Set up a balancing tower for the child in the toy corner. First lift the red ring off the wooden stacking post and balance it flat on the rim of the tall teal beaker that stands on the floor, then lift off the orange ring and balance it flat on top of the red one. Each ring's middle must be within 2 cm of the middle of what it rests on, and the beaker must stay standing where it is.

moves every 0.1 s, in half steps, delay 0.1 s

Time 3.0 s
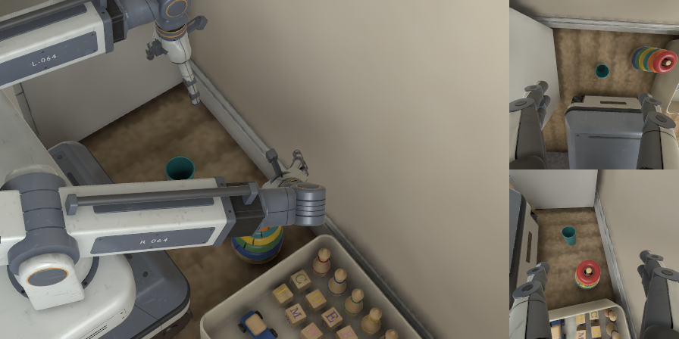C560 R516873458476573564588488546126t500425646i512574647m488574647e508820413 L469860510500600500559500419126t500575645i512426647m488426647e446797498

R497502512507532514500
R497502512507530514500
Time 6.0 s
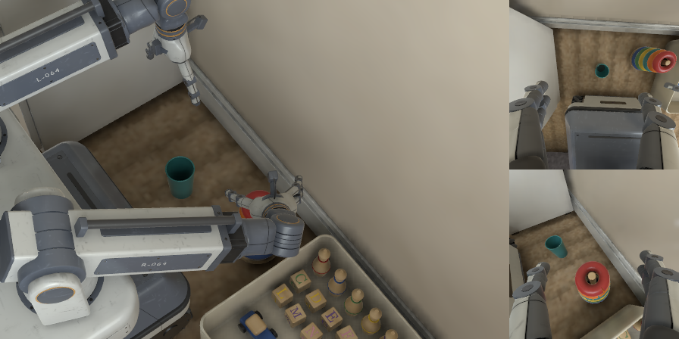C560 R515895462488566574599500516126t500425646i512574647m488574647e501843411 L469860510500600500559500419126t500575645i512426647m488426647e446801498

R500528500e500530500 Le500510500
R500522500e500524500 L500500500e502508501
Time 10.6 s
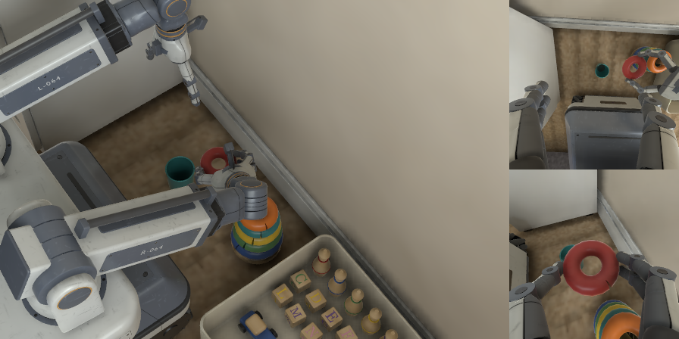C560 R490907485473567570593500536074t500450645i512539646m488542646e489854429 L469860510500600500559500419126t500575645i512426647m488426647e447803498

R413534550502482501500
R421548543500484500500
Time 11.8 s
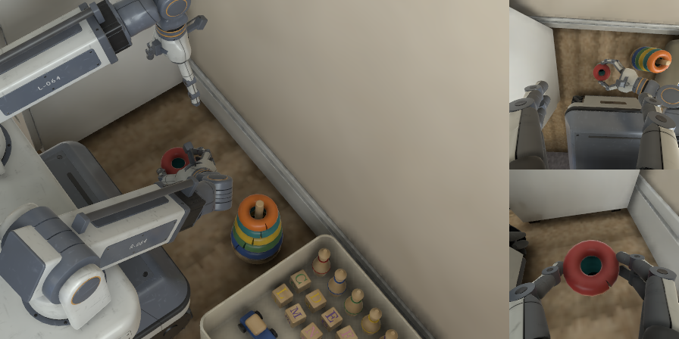C560 R469930497464566566587500549074t500450645i512539646m488542646e477874443 L469860510500600500559500419126t500575645i512426647m488426647e447803498

R501502498
R501506498
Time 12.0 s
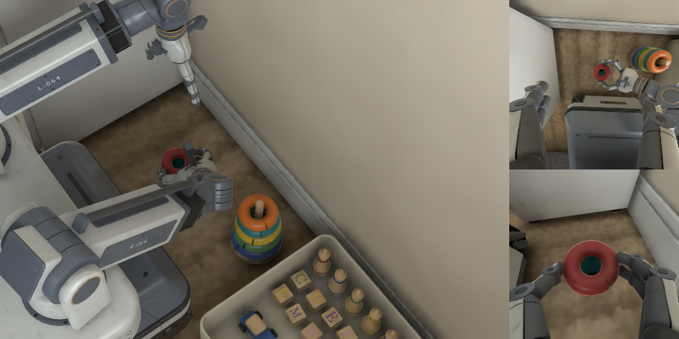C560 R469930497464566566587500549074t500450645i512539646m488542646e477874443 L469860510500600500559500419126t500575645i512426647m488426647e447803498

R501506498
R501506498
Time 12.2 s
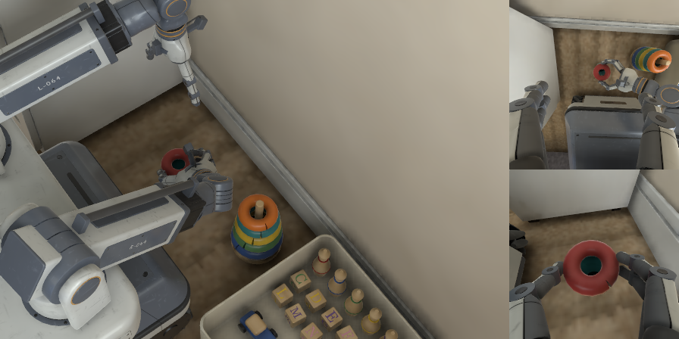C560 R469931497464566566587500549074t500450645i512539647m488542646e477875443 L469860510500600500559500419126t500575645i512426647m488426647e447803498

R500506500
R500506500
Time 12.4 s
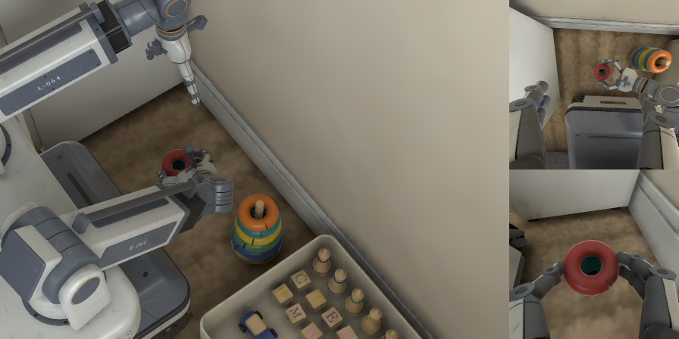C560 R469932497464566566587500549074t500450645i512539646m488542646e477875443 L469860510500600500559500419126t500575645i512426647m488426647e447803498

R500504500
R500498500
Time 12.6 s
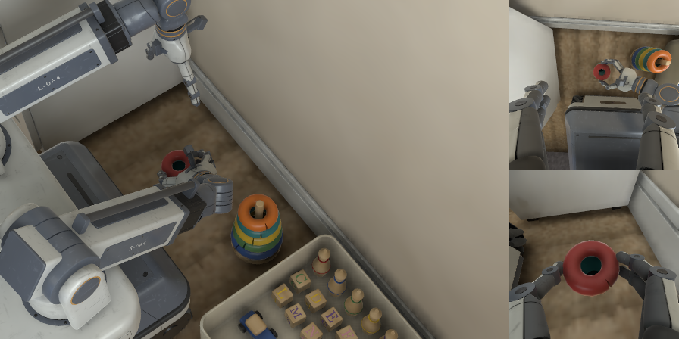C560 R469932497464566566587500549074t500450645i512539647m488541646e477876443 L469860510500600500559500419126t500575645i512426647m488426647e447803498

hold
hold
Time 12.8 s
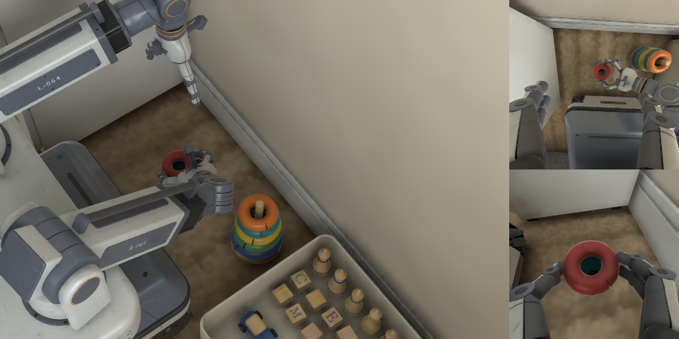C560 R469932497464566565587500549074t500450645i512539647m488541646e478876443 L469860510500600500559500419126t500575645i512426647m488426647e447803498

hold
hold
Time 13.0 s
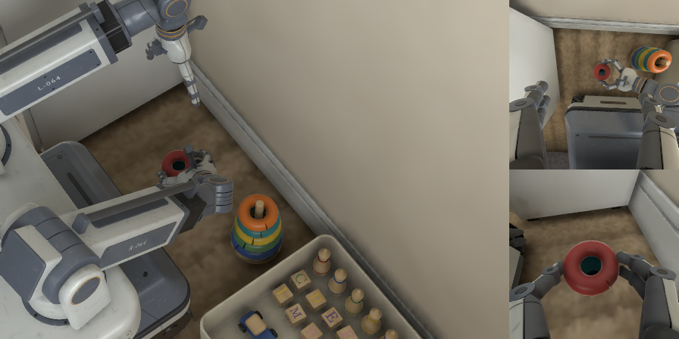C560 R469932497464566565587500549074t500450645i512539647m488541646e478876443 L469860510500600500559500419126t500575645i512426647m488426647e447803498

hold
Rt500512500i500491499
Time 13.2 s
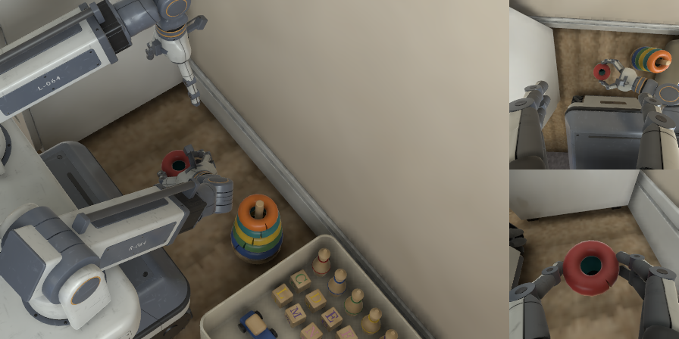C560 R469932497464566565587500549074t500450645i512539647m488541646e478876443 L469860510500600500559500419126t500575645i512426647m488426647e447803498

Rt500506501i500496500m500495500
R500498500500502500500t500499500i500501500m500501500
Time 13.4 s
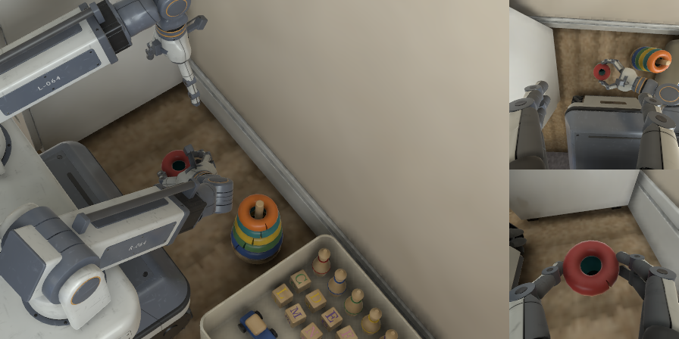C560 R469932497464566565587500549074t500449645i512539647m488541646e478876443 L469860510500600500559500419126t500575645i512426647m488426647e447803498

Rt500498500i500502500m500502500
Rt500498500i500503500m500503500
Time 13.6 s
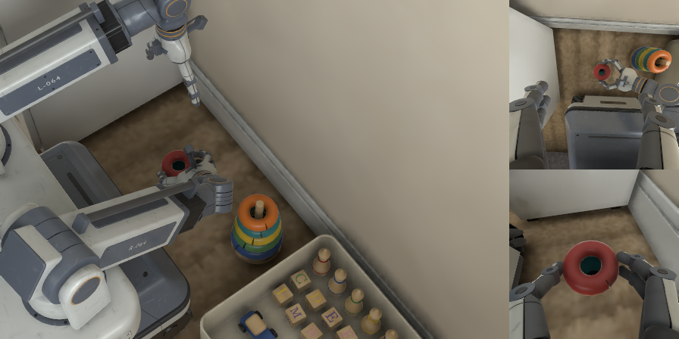C560 R469932497464566566588500548077t500448645i512541647m488543646e477876443 L469860510500600500559500419126t500575645i512426647m488426647e447803498

Rt500497500i500504500m500504500
Rt500493500i500513500m500511500
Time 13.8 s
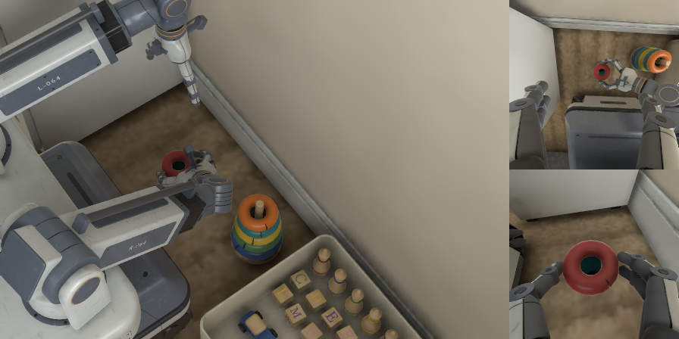C560 R469932497464566566588500548080t500447645i512542647m488544646e477876443 L469860510500600500559500419126t500575645i512426647m488426647e447803498

Rt500488500i500520500m500518500
Rt500491500i500518500m500516500
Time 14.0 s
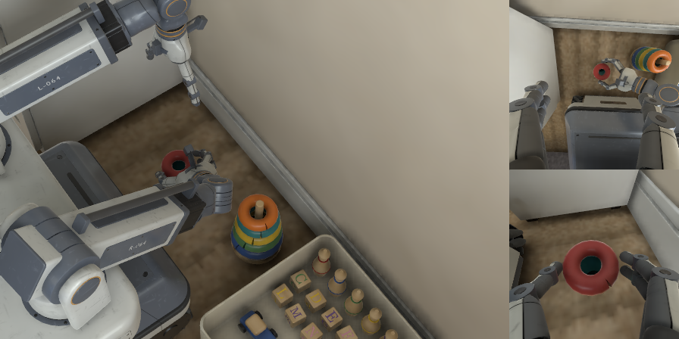C560 R469932497464566566588500548088t500443645i512548647m488549647e477876443 L469860510500600500559500419126t500575645i512426647m488426647e447803498

hold
hold
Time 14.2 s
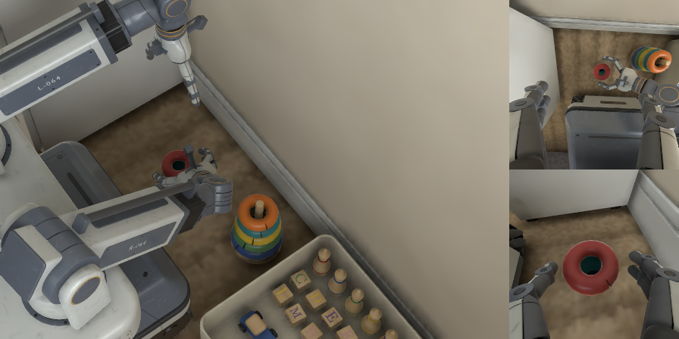C560 R469932497464566566588500548107t500437645i512560647m488560647e477876443 L469860510500600500559500419126t500575645i512426647m488426647e447803498

R500484500t500501500i500501500m500501500
R501466498t500492500i500509500m500509500
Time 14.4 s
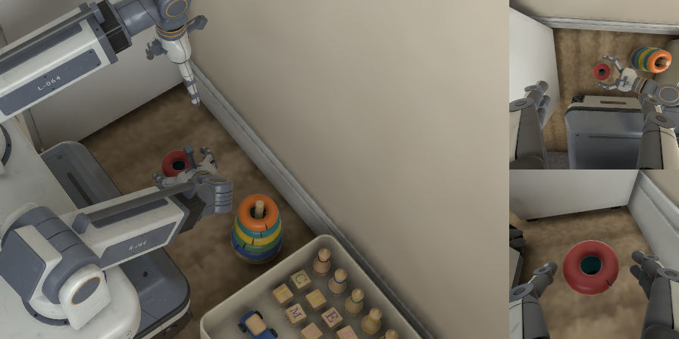C560 R469932497464566566588500548109t500436645i512562647m488562647e477876443 L469860510500600500559500419126t500575645i512426647m488426647e447803498

R510444493500502500500t500488500i500512500m500512500
R522430486500504500500i500510500
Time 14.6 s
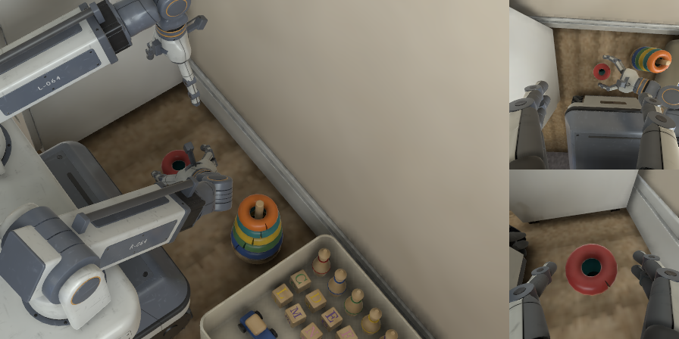C560 R469926497464566566588500548122t500430646i512570647m488570647e477871442 L469860510500600500559500419126t500575645i512426647m488426647e447803498

R547430471500508500500t500495500
R568438459500512500500
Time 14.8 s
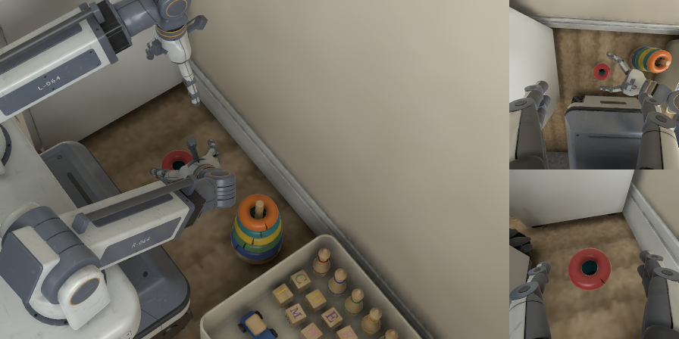C560 R473919494466566567589500545126t500425645i512574647m488574647e479865439 L469860510500600500559500419126t500575645i512426647m488426647e447803498

R581452449500516500500
R583460446500518500500
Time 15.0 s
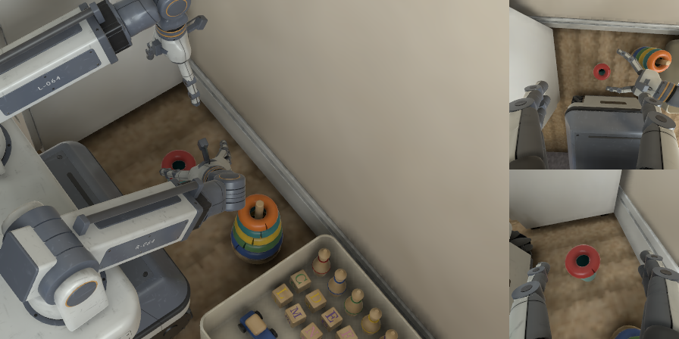C560 R480915491468566568591500542126t500425646i512574647m488574647e481862437 L469860510500600500559500419126t500575645i512426647m488426647e447803498

R582466441500518500500
R582470437500518500500
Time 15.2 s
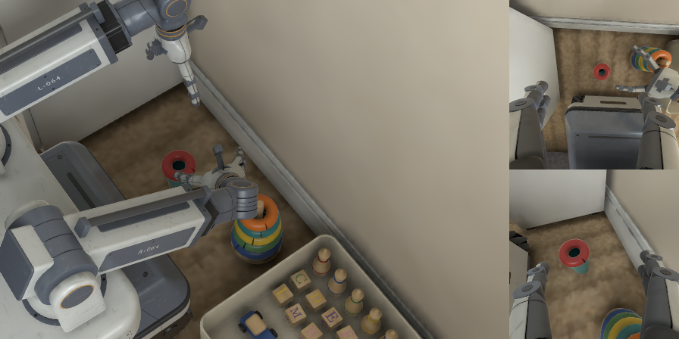C560 R490911483474566570594500535126t500425646i512574647m488574647e488858429 L469860510500600500559500419126t500575645i512426647m488426647e447803498

R582476432501518498500
R577480430500518500500
